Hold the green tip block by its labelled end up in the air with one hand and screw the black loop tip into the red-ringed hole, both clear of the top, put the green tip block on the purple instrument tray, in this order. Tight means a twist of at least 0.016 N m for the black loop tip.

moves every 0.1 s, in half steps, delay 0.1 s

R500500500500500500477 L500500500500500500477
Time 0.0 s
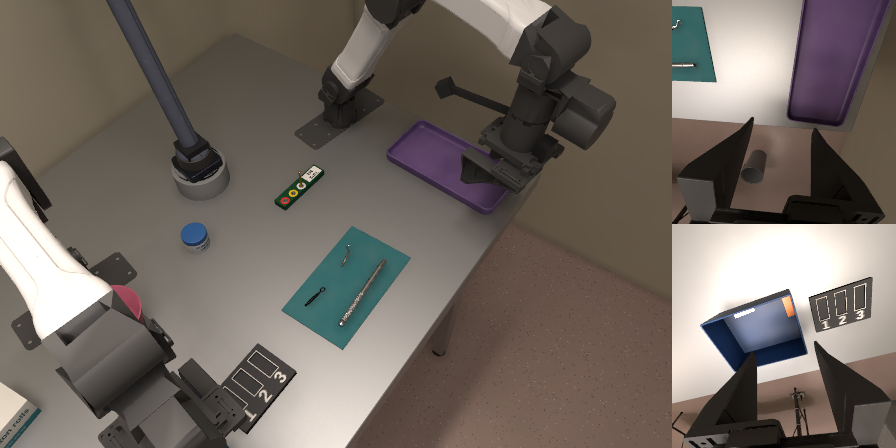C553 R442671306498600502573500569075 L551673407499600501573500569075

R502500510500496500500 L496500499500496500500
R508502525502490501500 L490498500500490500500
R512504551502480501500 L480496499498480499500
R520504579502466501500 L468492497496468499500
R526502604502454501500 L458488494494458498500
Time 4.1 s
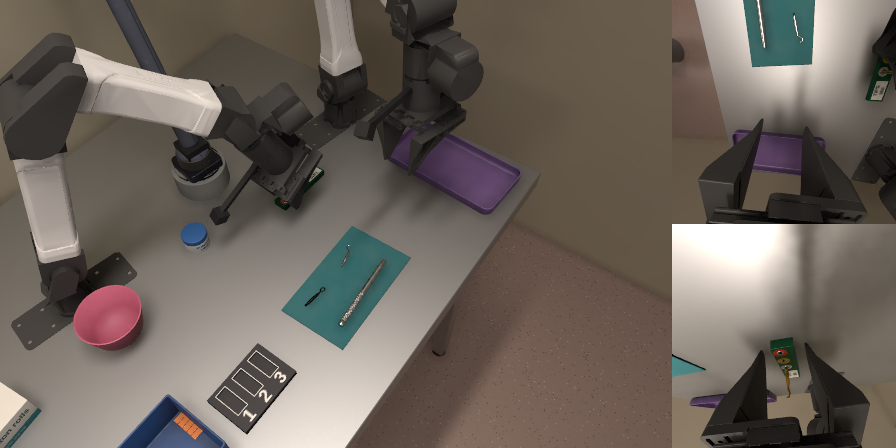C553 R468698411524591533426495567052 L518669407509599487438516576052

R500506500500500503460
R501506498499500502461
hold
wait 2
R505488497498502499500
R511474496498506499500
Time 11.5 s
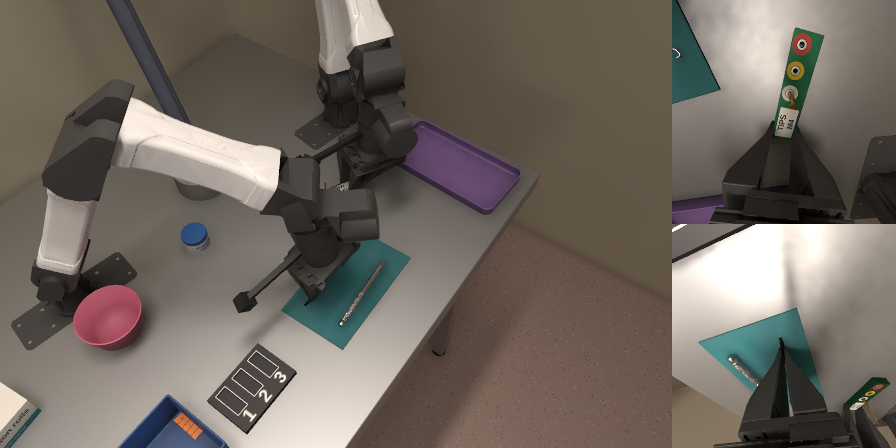C553 R481698362507599515432494573003 L496699420498600495456504590026

R502468501503500500500 L498460499502506501500
R508444506508502496500 L501438483496512505500
R518420522518502491500 L505420463488524508500
R525402536527504489500 L509414448483536514500
R533394548537504484500 L514418436479548519500
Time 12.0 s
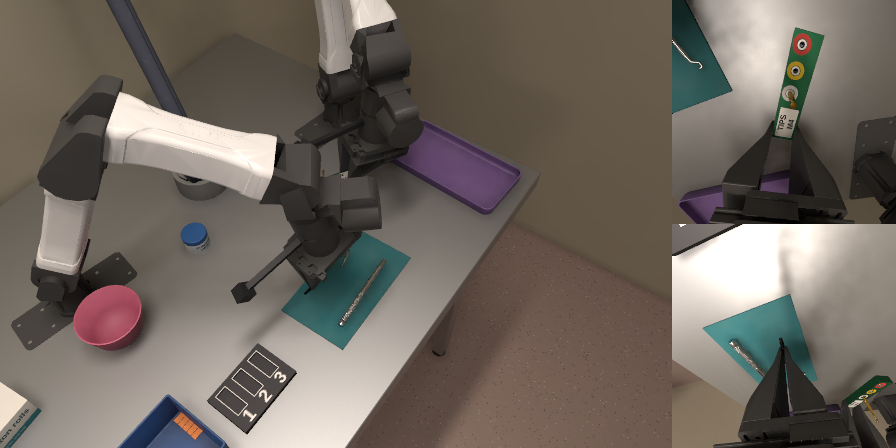C553 R481691363507598520432490573003 L497691419496600496462502592026

R535392558544504482500 L519428430478556523500
R536390563551504479500 L526436428474560525500
R539390566552502481500 L533444426471562526500
R540392564551498479500 L540450427466562526500
R542396566549494478500 L544454428461560525500
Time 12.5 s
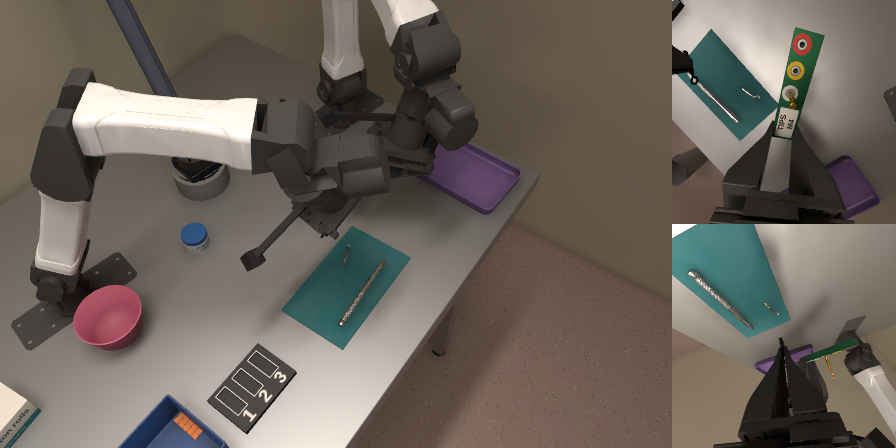C553 R489667377520583553431474568003 L502675403475595484505518598026

R540408564548490480500 L547456430455556523500
R539420563546488481500 L549454431452552520500
R535434558541486485500 L546454437450546516500
R529444550536486485500 L543454445452538515500
R524456540527488489500 L534460458460528511500
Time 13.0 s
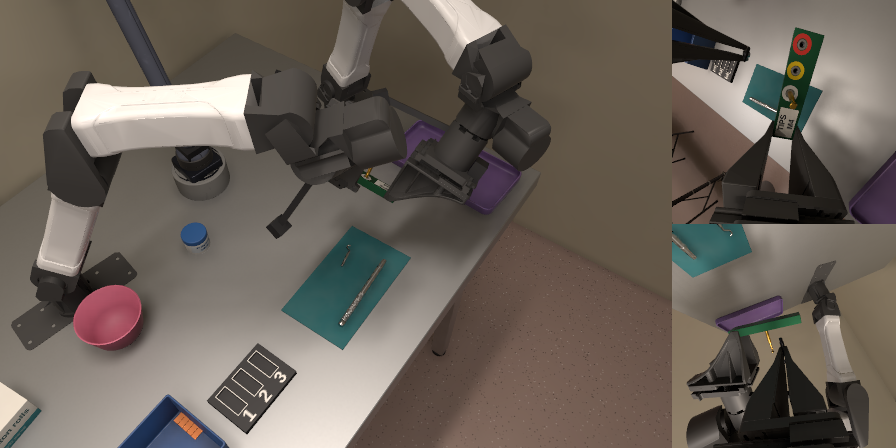C553 R497650390525559577422465552003 L512668389455584470535547581026

R516470531520492491500 L524468471470520509500
R511482522 L511478483
R507492511505498497500 L504484493
R503498505
hold
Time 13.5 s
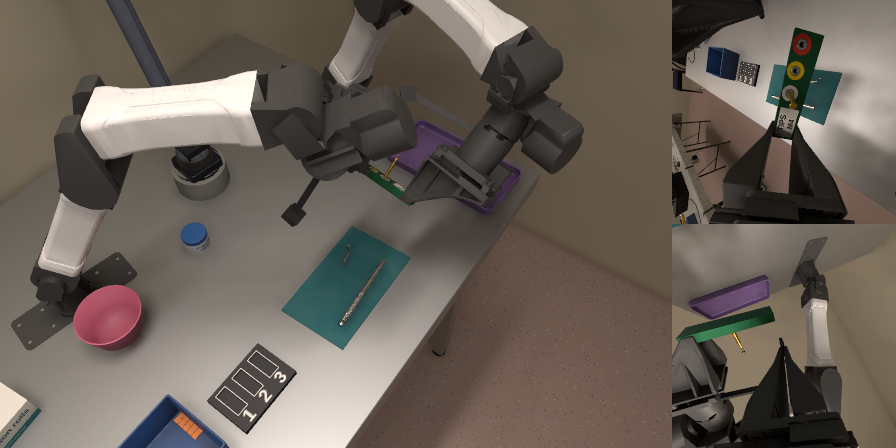C553 R500644395524547585418464543003 L518663383447576462545563563026

hold
R515506513502500501500
R526514519502502501500
R528524523502504504500
R522528518502504504500
R514528514
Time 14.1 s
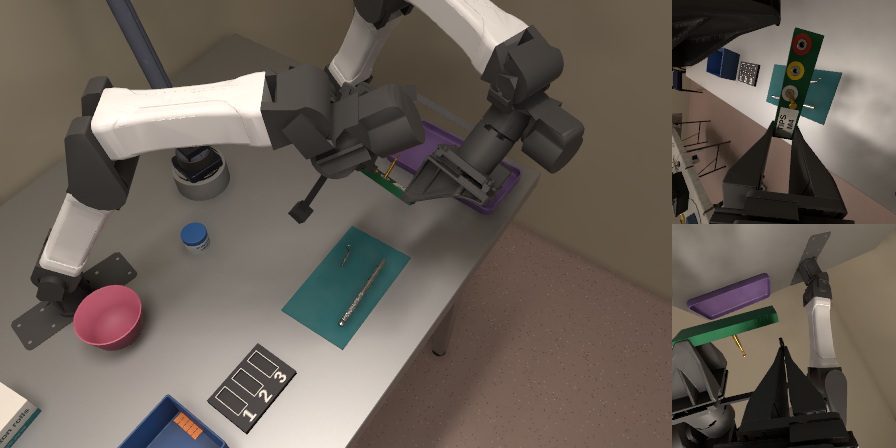C553 R502645397524547585418463544003 L518663383447576462545563563026

R512528510501502506500
R506524508
R502520504500502503500
hold
hold
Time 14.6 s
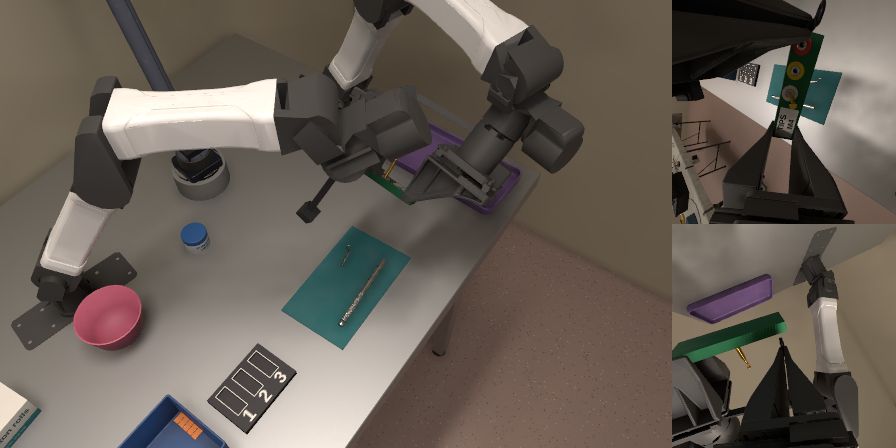C553 R505649399525547585420461545003 L518663383447576462545563563026

hold
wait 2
R501498493
R499500486497502500500
R496500486
R495498488
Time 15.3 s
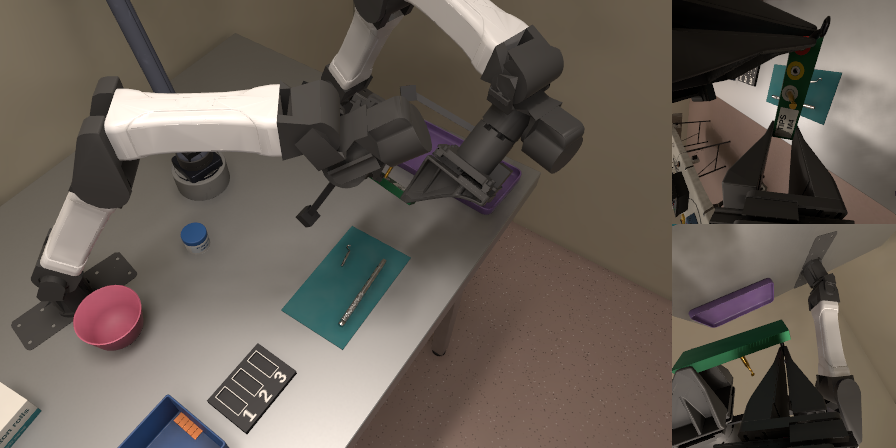C553 R505651398525547585421460546003 L518663383447576462545563563026

R496496489500500500500
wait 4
R498496496500500497500
hold
R497498495
hold
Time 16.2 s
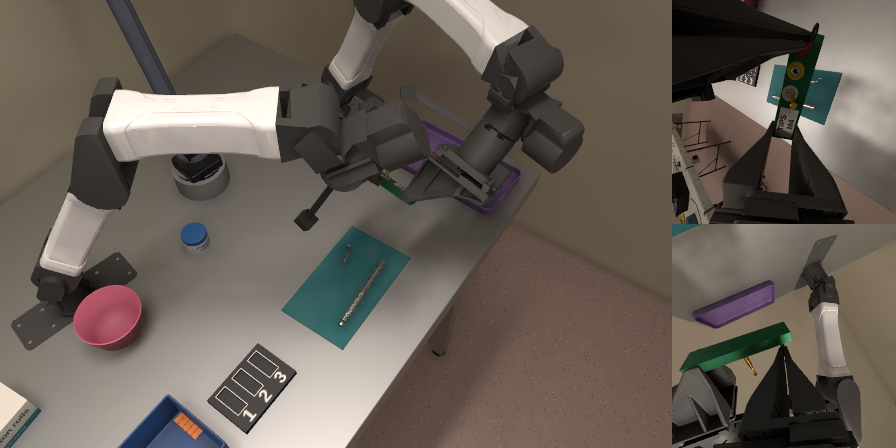C553 R504651397524548584420460546003 L518662383447576462545563563026

R497500495501500498500
hold
hold
hold
hold
R499494494489512494500 L502498507507484516500
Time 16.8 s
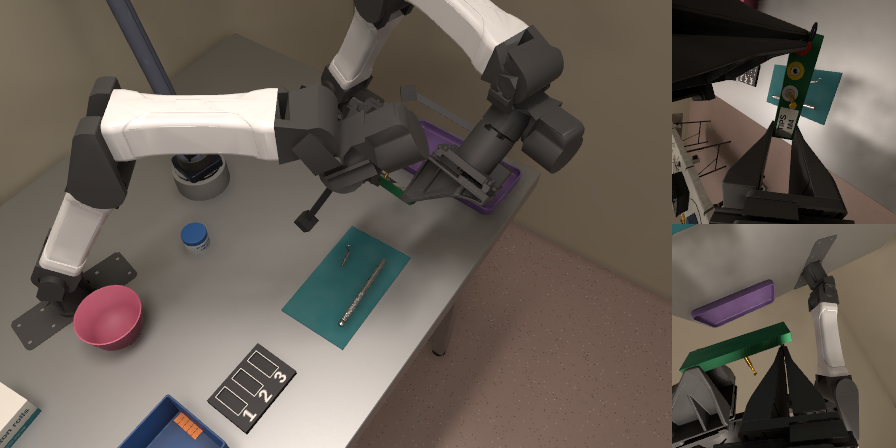C553 R504652397525547585420461545003 L518662383447576462545563563026

R502490494477524487500 L504502517516466528500
R506492492463542475500 L506516536530444543500
R509498495455554466500 L504524552540430549500
R513500497449562458500 L496526564545422552500
R514500496449566455500 L488522565546420554500
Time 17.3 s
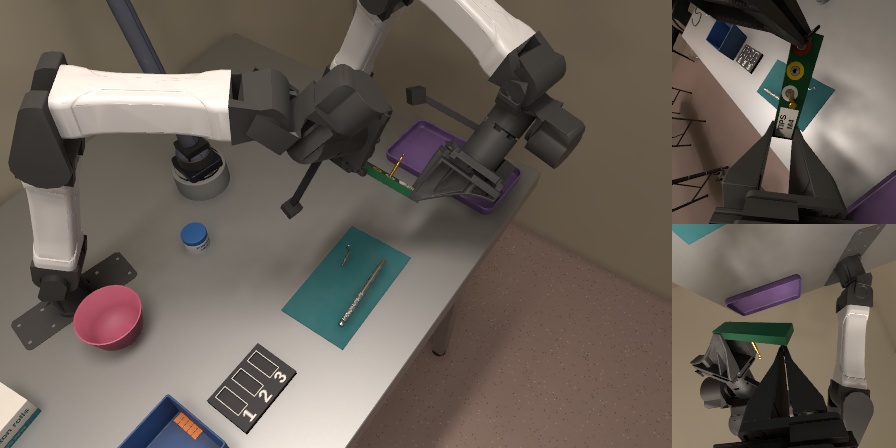C553 R505651397546556568428480566003 L520667389445573459514557581026

R513498497448566452500 L475516565546418554500
R513496497448566452500 L466510563546418554500
R512498502448564452500 L455504561546418554500
R512500505448564452500 L447498558546418554500
R509500508451562452500 L438490553546418554500
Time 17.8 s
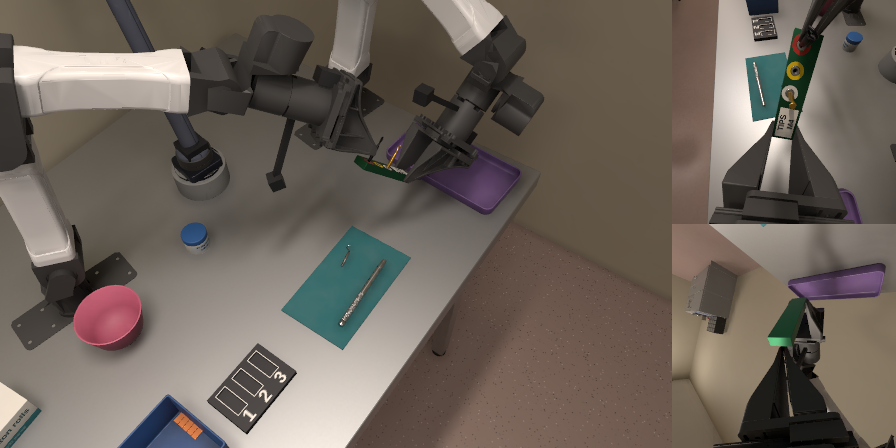C553 R508653396585551512469531590003 L516673404447570452448517583026

R510500510453562453500 L433484546545420552500
R508502512459552459500 L439482533537432546500
R504502514470538467500 L449482521528450536500
R503504513482522480500 L468488510513470521500
hold
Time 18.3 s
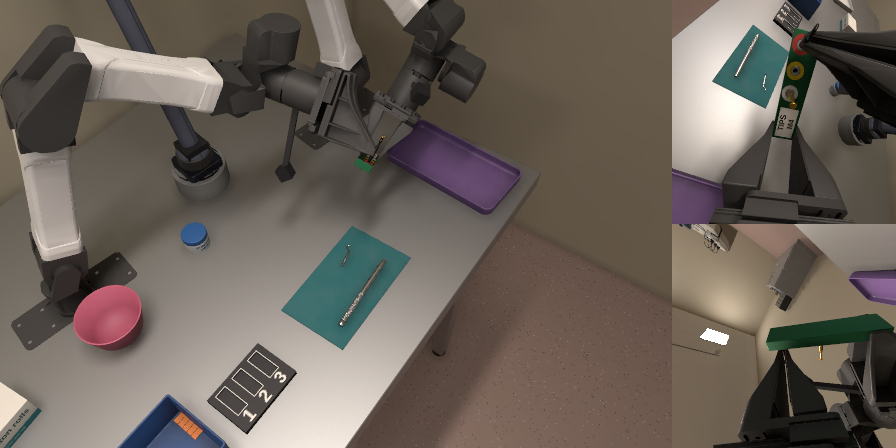C553 R509653395589516458524563574003 L503671414450570449414468539026

hold
L495490496
R501500508503498497516 L495490496496500502500
hold
hold
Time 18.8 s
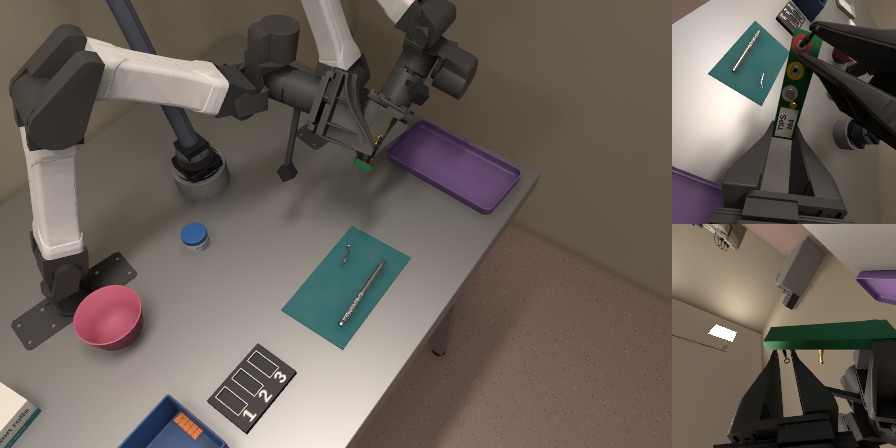C553 R509653396589513456527563573019 L502671414451570448413465536026

hold
R501502506502496501500 L501492496494502501500
R500496500508484509500 L516496487484516492500
R498490496520470519500 L533500475471534479500
R495484493537450533500 L554500459457558464500
R492488494553438546500 L566498445446578453500
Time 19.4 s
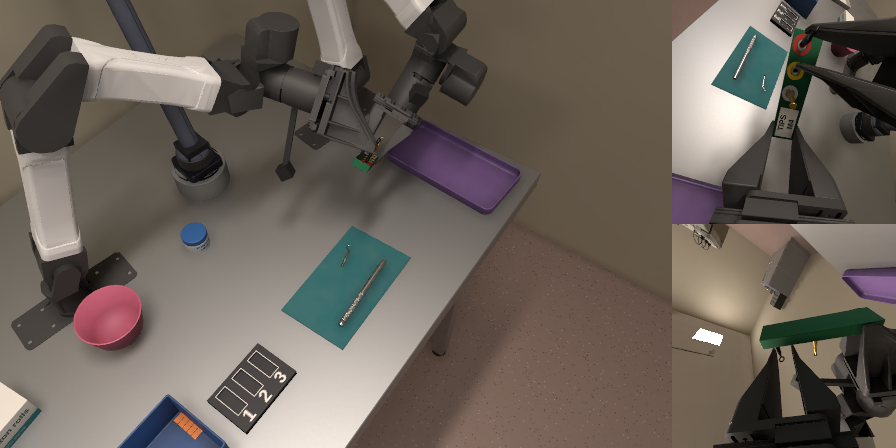C553 R510653396591519464518561577019 L504672413450570449415472545026

R488496498561430555500 L566494432438590446500
R483502504565426559500 L557488428436594445500
R481500505565424559500 L539480421438596446500
R479488503566424555500 L526468418439596448500
R483482504569424552500 L509458417439596448500
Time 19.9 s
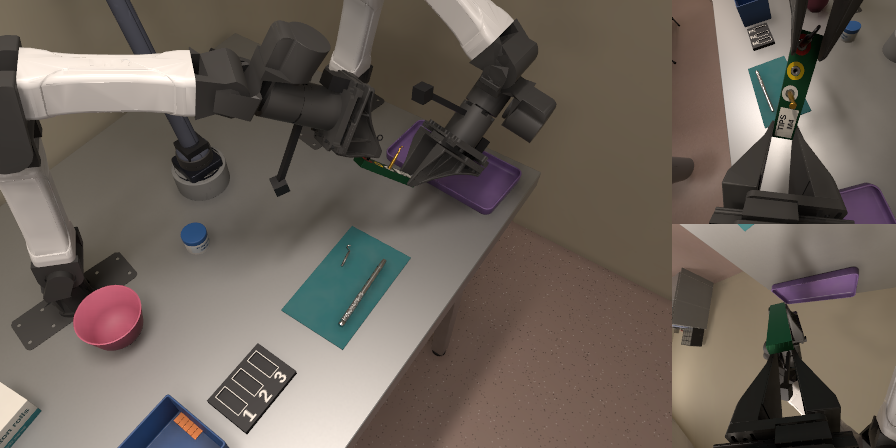C553 R508654396578557527456519588019 L517671400446570453461528588026

R485484503567426550500 L496452419439594448500
R484490500558440543500 L484452435450580457500
R488490498546454532500 L480458452461562468500
R493492496528474520500 L483470473478538482500
R498492499 L489482488489518494500
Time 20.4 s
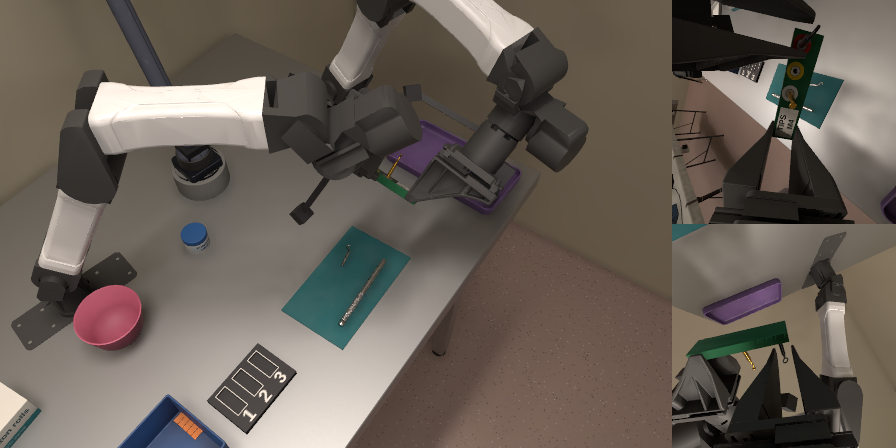C553 R505651397526551582422462549019 L518663383445574460537564568026

R497494500506496502500
R504500498
hold
hold
R504508501
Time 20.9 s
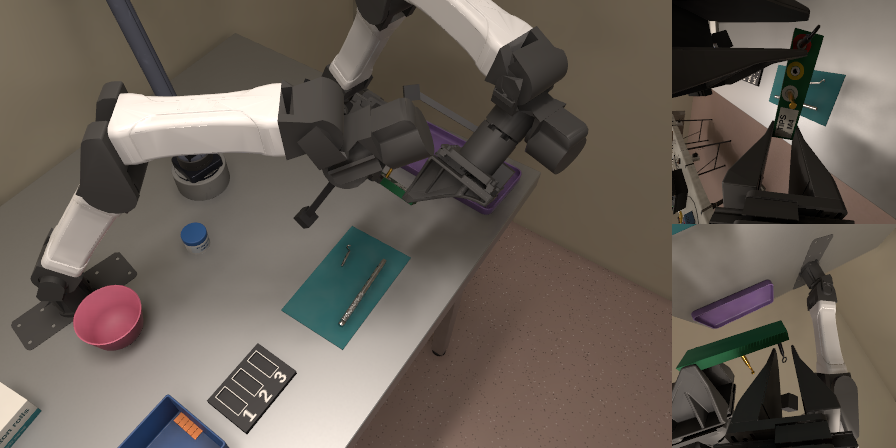C553 R504650397523548585421458545019 L518662383445574461541565564026

R506512502
L496494499500500503500
hold
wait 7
R503508500502500501480
hold
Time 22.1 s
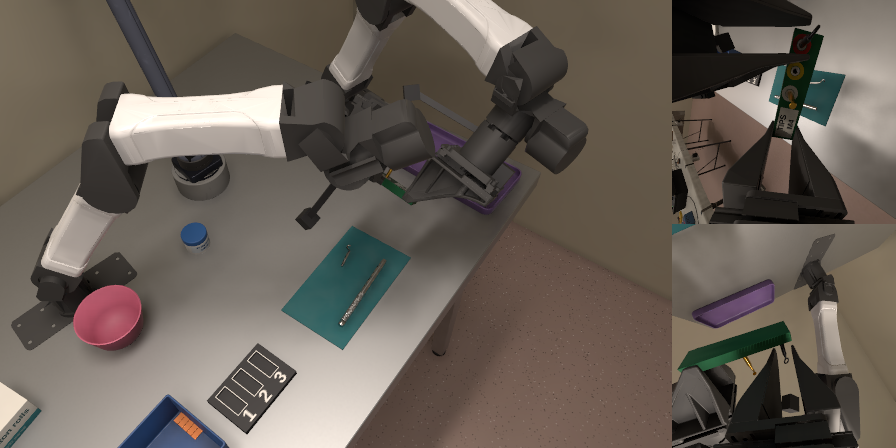C553 R505650397523548585421459545019 L518662383445574461542565564026

hold
hold
hold
hold
R503506503494506498500 L498496506505492509500
R505508504483518489500 L503504518513474519500
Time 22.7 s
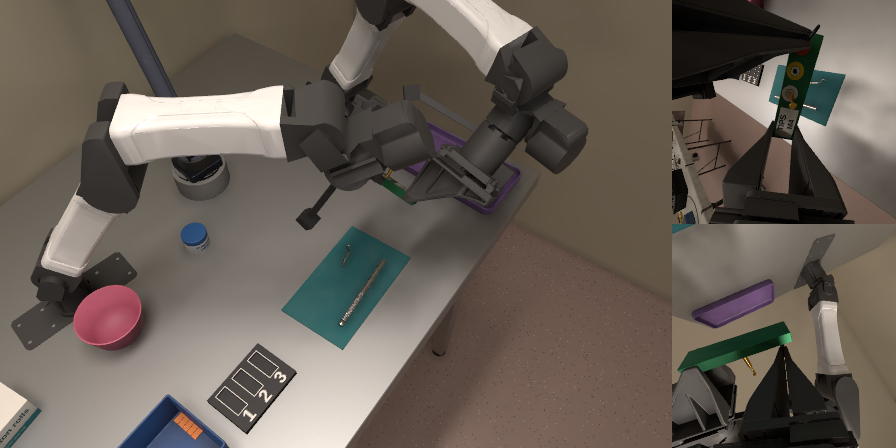C553 R505650397523548585421459545003 L518662383445574461541565564026

R510510500465536476500 L504518537529450534500
R513512500450554464500 L501526558545426550500
R517512496440568453500 L493524572553412559500
R518512491437576448500 L478518577556404564500
R516512490435580447500 L462512578558400568500
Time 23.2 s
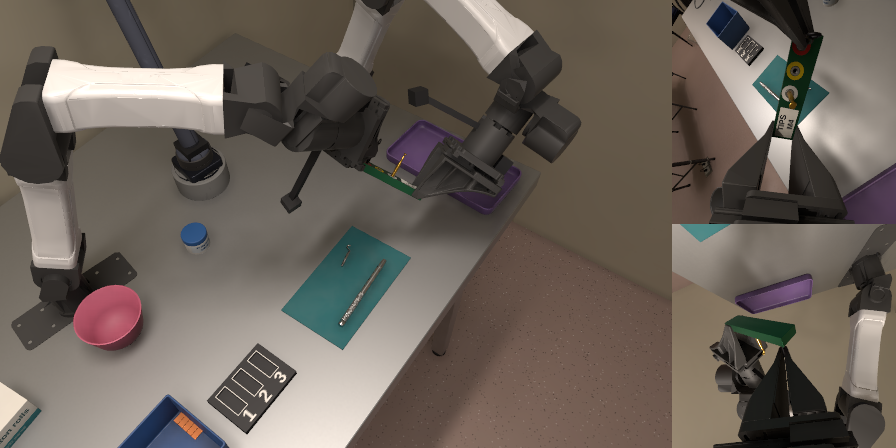C553 R507651398560559555435495576003 L521670394446572456494548587026

R515508489435580444500 L448504576559398570500
R510512490434578445500 L434494570557400570500
R508514494436578445500 L422484563555402569500
R501514498441570452500 L420480553550412562500
R497516500454556462500 L431480537539430550500
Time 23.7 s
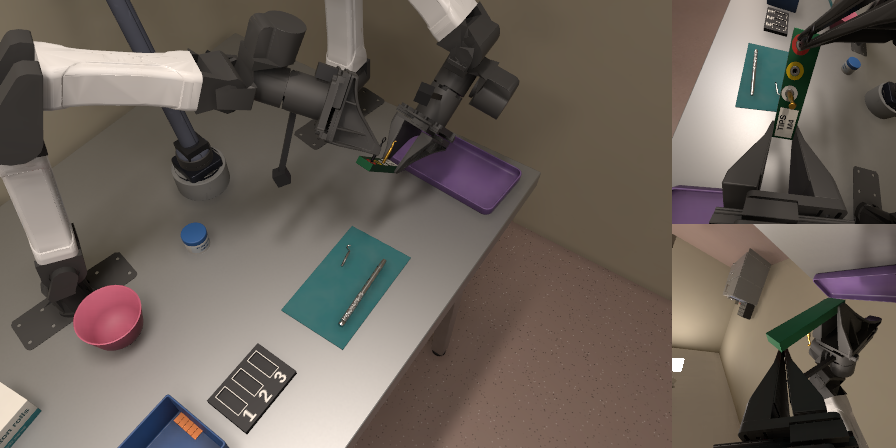C553 R511652395593533482498552585003 L510672410450570450423489562026

R498510506468538473500 L449482521525452536500
L470488509
L486490501
hold
L494492498496500502500
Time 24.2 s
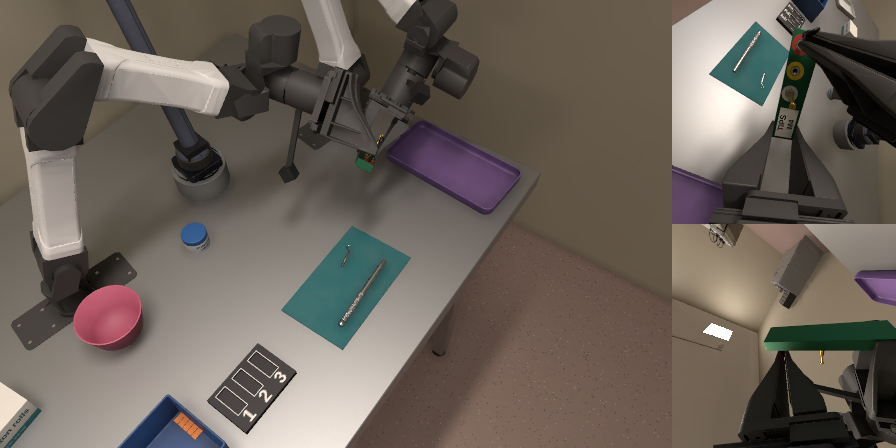C553 R510653395590514458524565572003 L503671414451570448413465535026

hold
hold
R498506499498500499517
hold
hold
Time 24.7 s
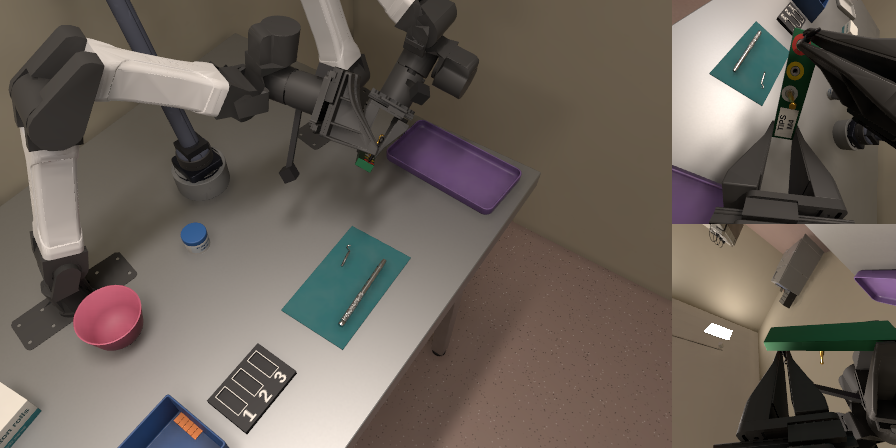C553 R510653395590513458525565572017 L503671414451570448413465535026

R499504502
R500500500505494507500 L505494491490510497500
R501492496517482514500 L522498482479524485500
R500488500532464527500 L542500467464548471500
R496484499549446538500 L561500451449570458500
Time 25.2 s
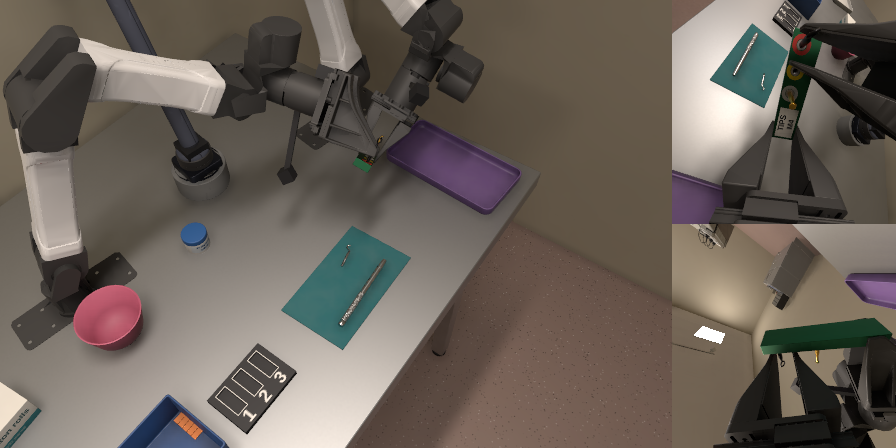C553 R511654395591520465516562577020 L505672413450570449415472544026

R490488502559434548500 L566498438441586449500
R485496506565428556500 L563492430438592446500
R481502508565426559500 L548484423436596445500
R476496507567424557500 L536474418438596446500
R479488506566424555500 L520464416438596446500
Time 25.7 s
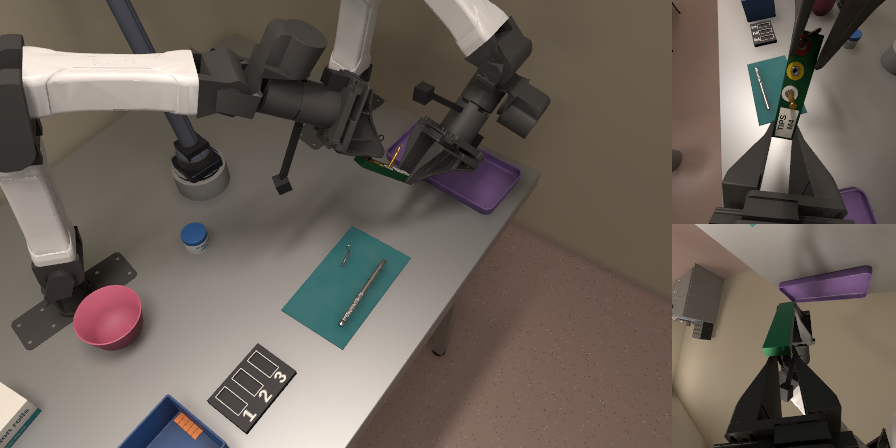C553 R509654396578557527456519588020 L518671400446570453461528588026

R482484506568426553500 L505454416439596448500
R483488502562432548500 L489450426444588451500
R486490499552446540500 L480454442454572462500
R490492497537464528500 L480464465469550475500
R496492499523482513500 L486476483
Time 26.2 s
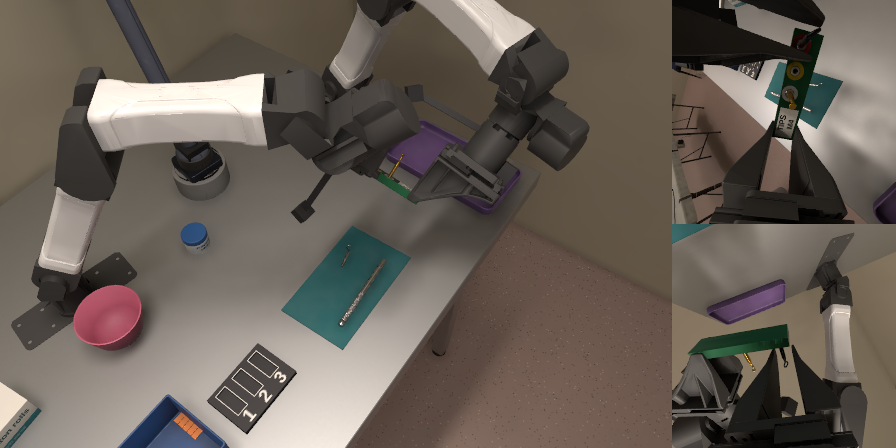C553 R505653397528553580422464551020 L519663384445573459534564569026

L491486492494512498500
R502494501
hold
hold
R506512499500500500480
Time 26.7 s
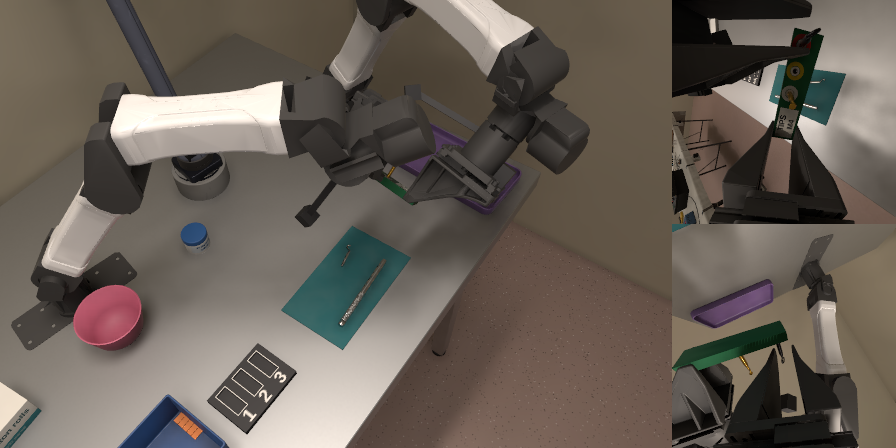C553 R504650397522548585421458545020 L518662383445574461542565563026

hold
hold
R502506501
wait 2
R504506501495506496500 L499498504506490508500
R505506504485518487500 L504506517514474517500
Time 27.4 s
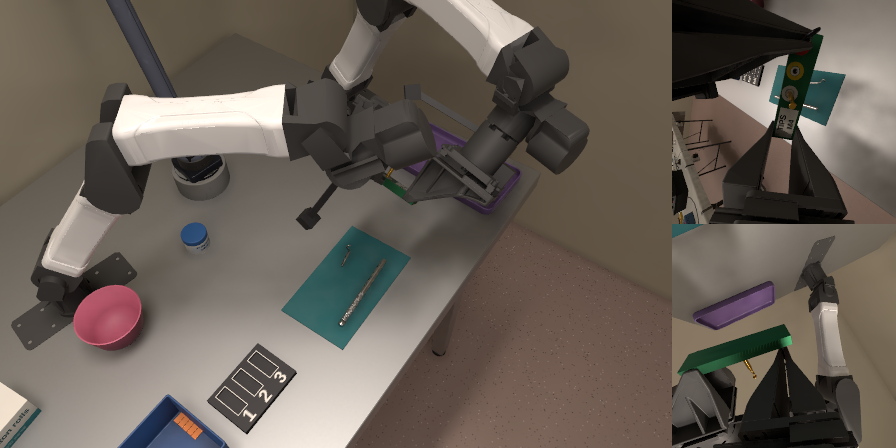C553 R505651397523549584421459545003 L518662383445574461542565564026

R508508499468536473500 L505518535529450534500
R511510499451554462500 L503526557543426548500
R514510496441568452500 L493526572553410559500
R514512493437576448500 L479520579556404564500
R512512492435578447500 L464512579558400568500
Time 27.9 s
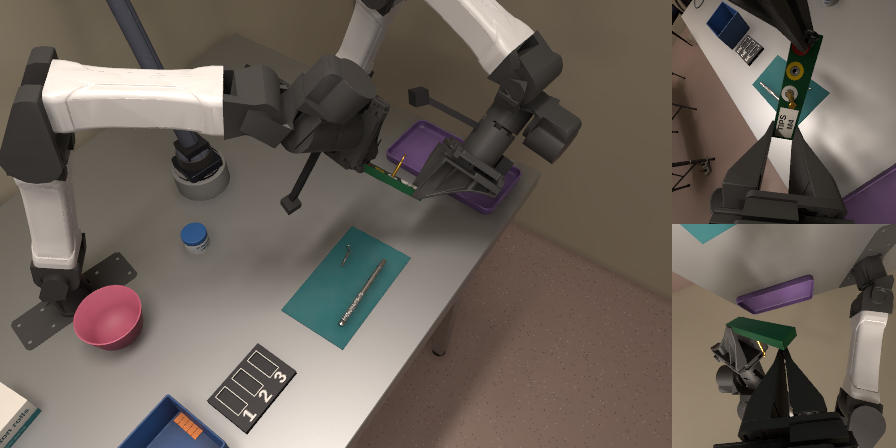C553 R507651397560558554436495577003 L521670393446572457494548588026

R510510490435578447500 L448504576558398568500
R506510492436578445500 L434494570558398568500
R504514495436576445500 L425486563555400569500
R498514499441568452500 L422480550549412563500
R496516502451556462500 L432480535541428551500
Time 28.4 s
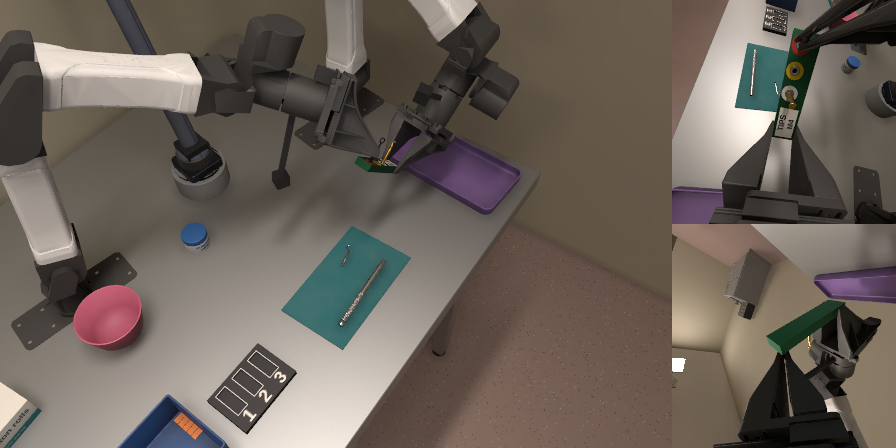C553 R511652395593532482498552585003 L510672410449570450423490563026

R496512505468538473500 L451482522528450536500
hold
hold
R497502503
R497502503497500500500 L494492498496498505500
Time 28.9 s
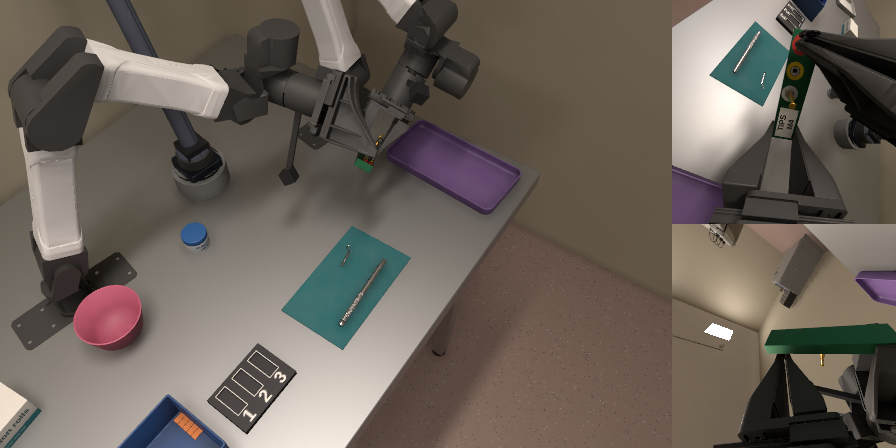C553 R510653395590513458525564573003 L503671414451570448413466536026

hold
R499504502
R499504502497500500516
hold
L495492496
